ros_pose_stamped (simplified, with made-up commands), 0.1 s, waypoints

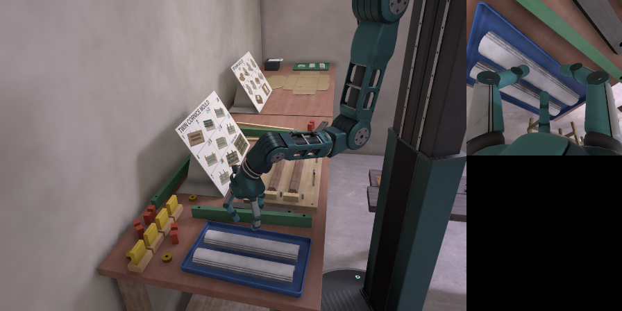R 450 87 78, 0 1 -100, -96 29 0, 58, tips 0 -37 151, 33 19 151, -32 19 151. Base. Camera 543 848 701, -7 -88 -47, -99 12 -8
pose: {position: {x: 0.4504, y: 0.0869, z: 0.0778}, orientation: {x: -0.596, y: 0.803, z: 0.005, w: 0.006}}
gripper: {position: 0.0581}
thumb: {thumb_x: 0.0000, thumb_y: -0.0370, thumb_z: 0.1514}
index: {index_x: 0.0328, index_y: 0.0190, index_z: 0.1514}
middle: {middle_x: -0.0322, middle_y: 0.0186, middle_z: 0.1514}
base: {forward: 0.0000, left: 0.0000, turn_left: 0.000}

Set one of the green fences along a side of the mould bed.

pose: {position: {x: 0.4471, y: 0.0642, z: 0.0767}, orientation: {x: -0.527, y: 0.850, z: 0.002, w: 0.000}}
gripper: {position: 0.0567}
thumb: {thumb_x: 0.0000, thumb_y: -0.0400, thumb_z: 0.1524}
index: {index_x: 0.0348, index_y: 0.0200, index_z: 0.1524}
middle: {middle_x: -0.0352, middle_y: 0.0206, middle_z: 0.1524}
base: {forward: -0.0003, left: 0.0000, turn_left: -0.001}
